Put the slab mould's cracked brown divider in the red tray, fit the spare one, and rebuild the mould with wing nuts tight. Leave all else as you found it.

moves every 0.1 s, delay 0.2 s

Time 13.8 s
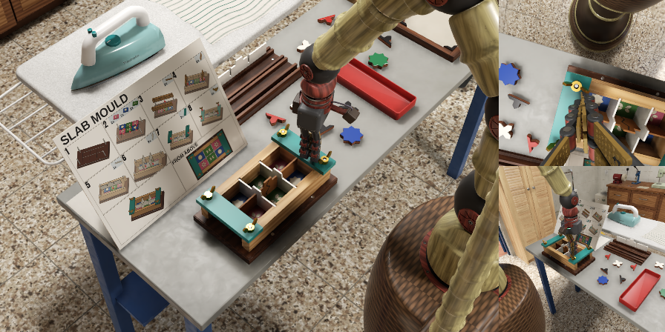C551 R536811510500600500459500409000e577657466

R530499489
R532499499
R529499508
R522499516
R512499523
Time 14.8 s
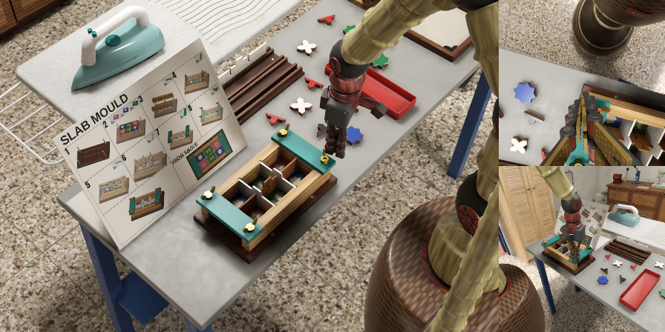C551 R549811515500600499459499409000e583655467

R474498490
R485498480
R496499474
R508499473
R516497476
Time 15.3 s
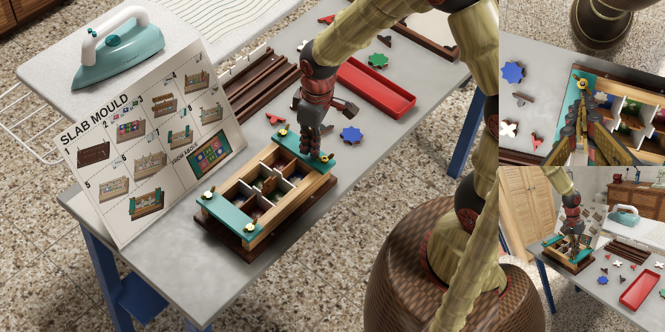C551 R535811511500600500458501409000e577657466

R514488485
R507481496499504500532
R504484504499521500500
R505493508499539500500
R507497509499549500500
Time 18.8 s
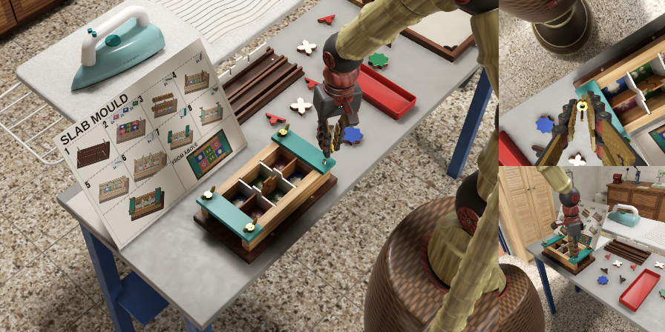C551 R547806514500600499408500462015e584653463

R512531516501477500500
R506545507
R502551502
R501546500
R501533499501500500500
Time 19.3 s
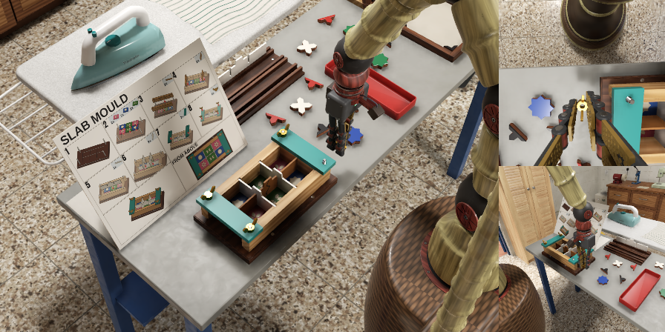C551 R554822525500600499432499426015e581661478

R501521498
R500508498
hold
hold
hold
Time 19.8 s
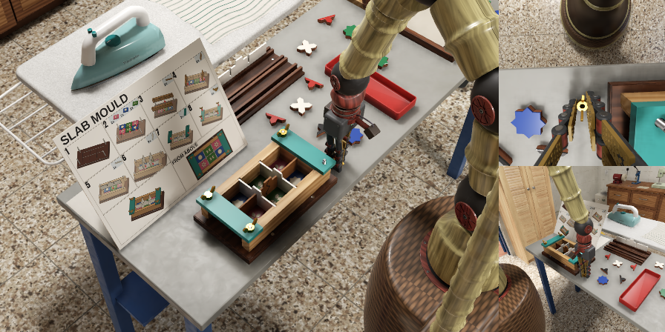C551 R554835525500600500433500426015e576670487

R501500499500500500517
hold
hold
hold
hold
hold
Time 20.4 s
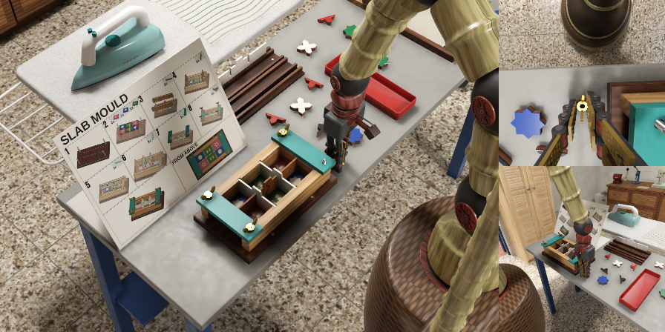C551 R554835525500600500433500426016e576670487

R500501499
hold
R500499499
R500489499
R500475499
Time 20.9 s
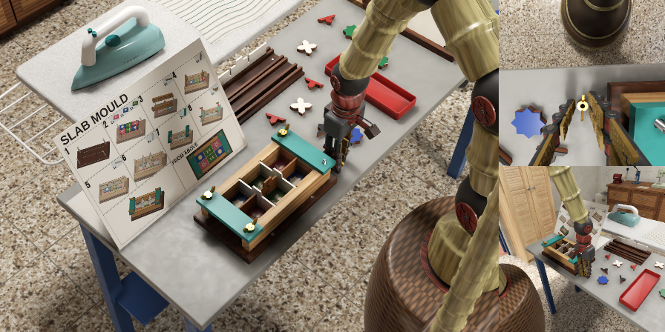C551 R554835525500600500433500426030e576670487

R501457499
R501447499
R501448499500498500500
R498455500500496500468
R490468503499494500500
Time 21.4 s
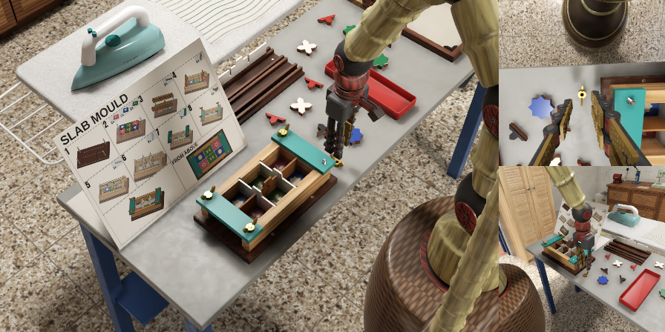C551 R554817525500600500433500426032e582661477

R479480505499493500500
R463490509500491500500
R450495512500489500500
R442496514500488500500
R441496514500488501500
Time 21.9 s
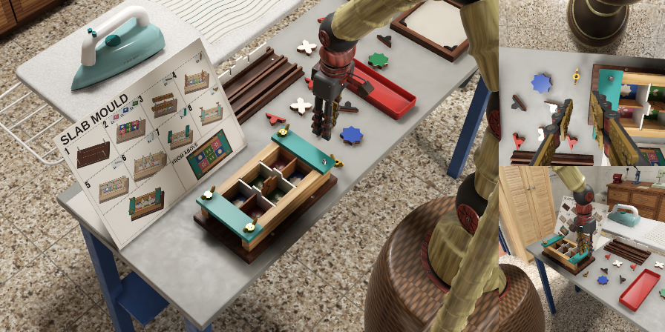C551 R539805528500600500445500417025e579657472

R447497511500489501500
R456499509500491501500
R471506506500494502500
R484513504500496502500
R495517502
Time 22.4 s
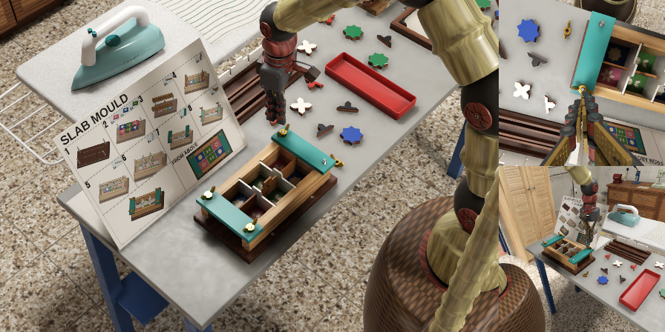C551 R514805534501600500460500408000e565664478

R500517501
R502511500
hold
hold
hold
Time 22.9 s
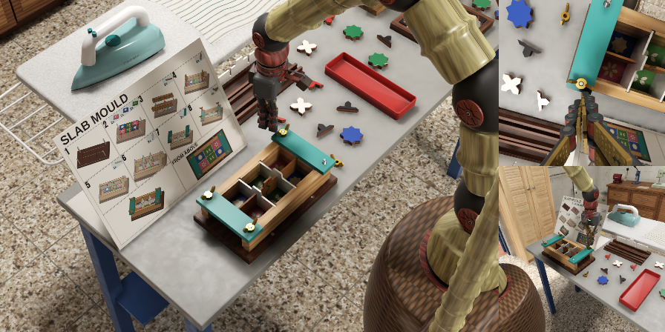C551 R512812535500600499462500408000e562668481

R501499495
R501499490
R503499487
R506498487
R510498486
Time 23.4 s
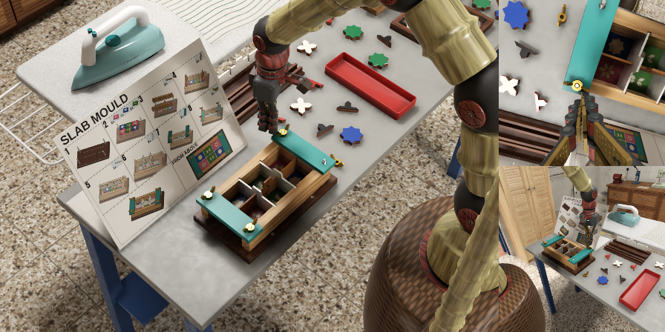C551 R512813532500600500462500408000e562667480

R515499484
R521498485500501500500
R527498489
R530498497
R530499506
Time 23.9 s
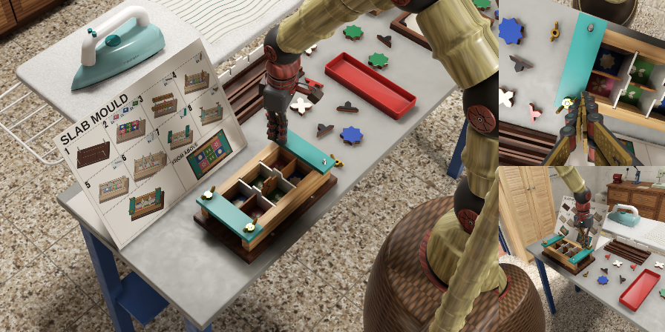C551 R519812525499600500461500408000e566664476

R523499516
R514499521
R499499524
R487498525
R474498522
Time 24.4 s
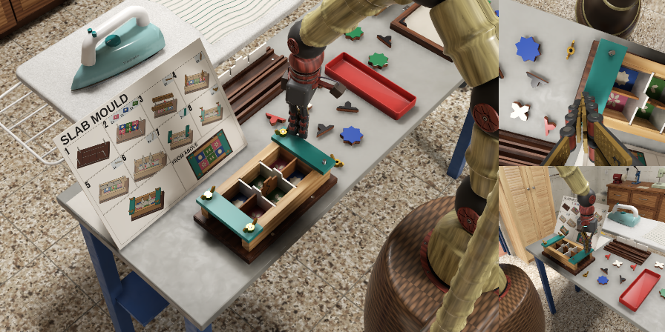C551 R530812531499600499461499408000e572663478

R467498515
R467498503
R473497492
R483497482
R493498475
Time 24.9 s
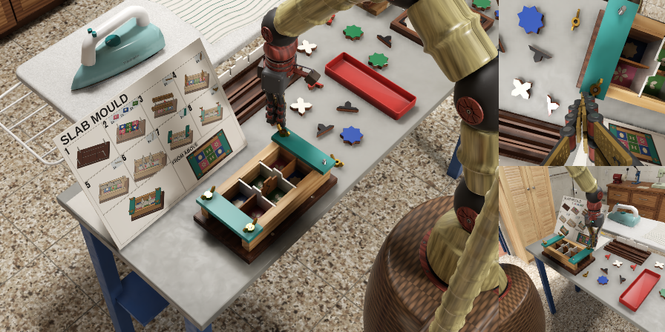C551 R515812539500600499461500408000e564668483

R505498472
R515499473500501500500
R525498480
R530499488
R531498498
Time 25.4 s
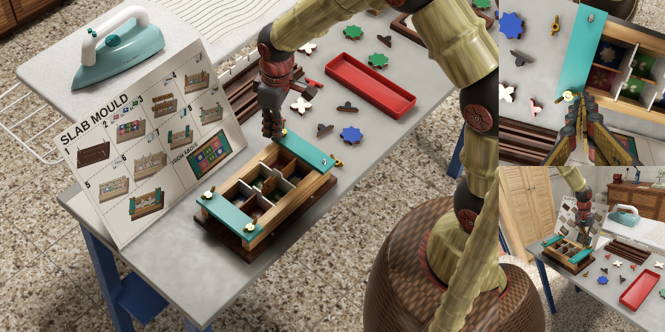C551 R517812525500600501461501408000e566664475

R530499507
R523499516
R514499521
R499498525
R486498526
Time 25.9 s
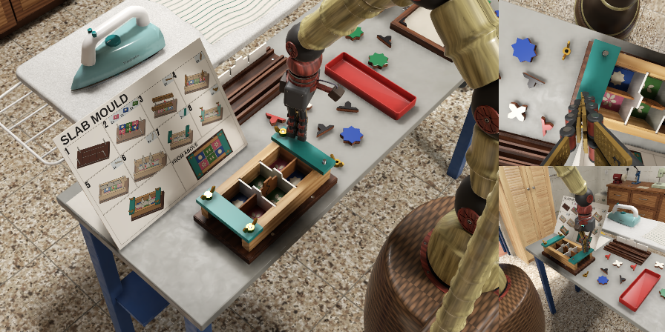C551 R530812530500600500461500408000e572662477

R473498522
R466498514
R467498502
R473498491
R484497481501501501500
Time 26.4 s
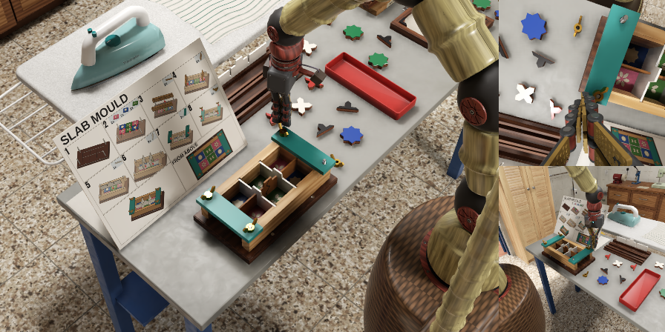C551 R518812539501600500460500408000e566667483

R494497475
R506498473
R516499474
R525499480
R530499488
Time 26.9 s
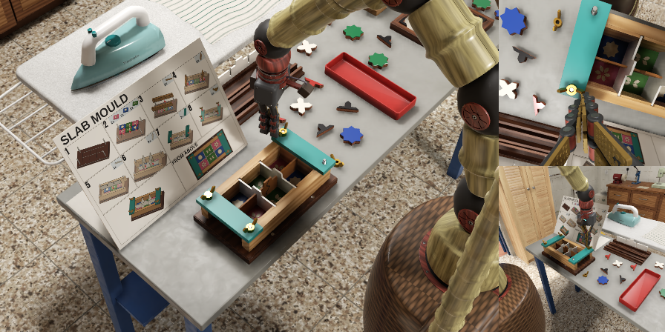C551 R515812527500600501460501408000e565665476

R531498499
R530498507
R522499516
R513499522
R498498525
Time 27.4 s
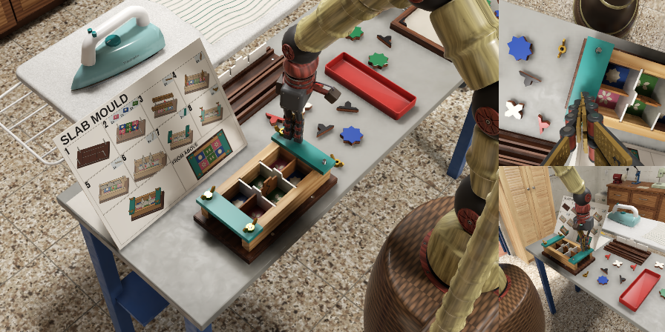C551 R528812526499600500460500408000e571662475

R486498526
R473498521
R466498514500501500500
R468498501
R474498491
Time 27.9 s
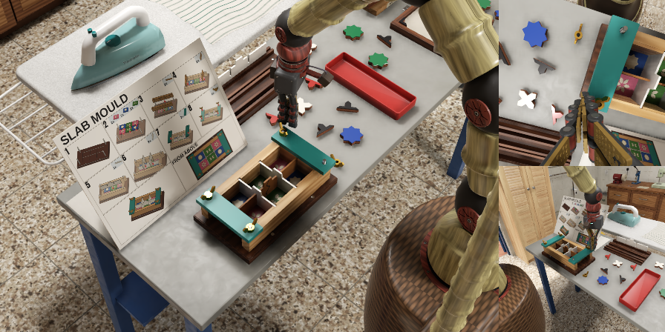C551 R522812538500600500460500408000e568666482

R485497481
R495498474
R507498472
R516499474
R525498481
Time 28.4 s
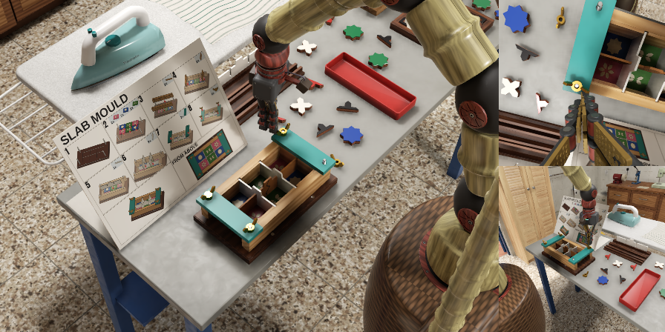C551 R513812531500600500459500409000e563667479

R530499489
R531498499
R529499508
R522499517
R512499522
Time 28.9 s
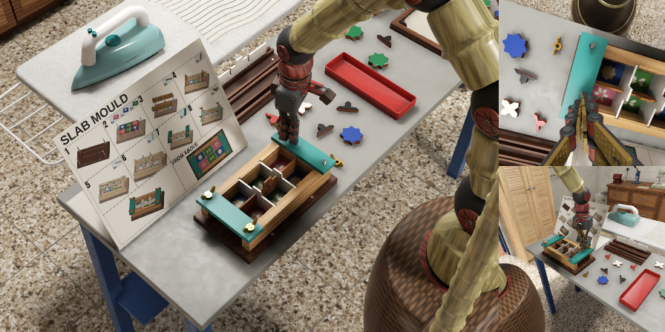C551 R527811526499600500459500409000e571662475

R497498525
R484498526501501500500
R473498521
R467498513
R469498500
